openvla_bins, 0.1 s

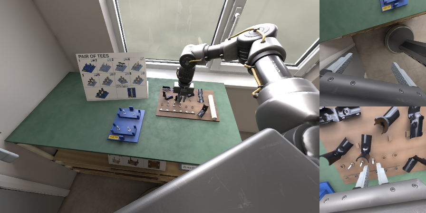R 133 -42 783, 0 64 77, 99 9 -7, 22. L -420 100 334, 0 63 78, 82 44 -36, 110. Base. Camera 655, 0 -63 -77

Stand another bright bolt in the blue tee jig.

128 128 128 128 128 128 51 128 128 128 128 128 128 255 128 128 128
